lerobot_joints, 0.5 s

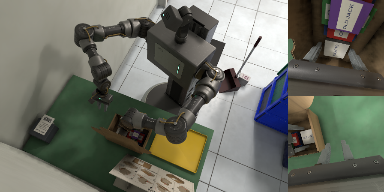R joints 109 22 -103 105 -70 -2 -28, 575 -116 135, 32 13 -94, 37 -93 0, 30. L joints 98 12 -108 89 -61 6 100, 567 46 30, 9 -21 -97, 93 37 0, 76. Torso joints 634. Base. Camera 745 413 1310, -31 -31 -90, -70 71 -1
{"right_j1.pos": 109.4, "right_j2.pos": 22.1, "right_j3.pos": -102.7, "right_j4.pos": 104.8, "right_j5.pos": -70.3, "right_j6.pos": -1.7, "right_j7.pos": -28.4, "right_grip.pos": 27, "left_j1.pos": 98.4, "left_j2.pos": 12.4, "left_j3.pos": -107.7, "left_j4.pos": 89.2, "left_j5.pos": -61.3, "left_j6.pos": 6.2, "left_j7.pos": 99.9, "left_grip.pos": 69, "t1.pos": 634.2, "forward.pos": 0.0, "left.pos": 0.0, "turn_left.pos": 0.0}

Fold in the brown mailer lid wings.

{"right_j1.pos": 109.4, "right_j2.pos": 22.1, "right_j3.pos": -102.8, "right_j4.pos": 104.8, "right_j5.pos": -70.2, "right_j6.pos": -1.7, "right_j7.pos": -28.4, "right_grip.pos": 27, "left_j1.pos": 110.2, "left_j2.pos": 14.0, "left_j3.pos": -104.8, "left_j4.pos": 95.0, "left_j5.pos": -66.3, "left_j6.pos": 15.9, "left_j7.pos": 91.0, "left_grip.pos": 69, "t1.pos": 634.7, "forward.pos": 0.0, "left.pos": 0.0, "turn_left.pos": 0.0}
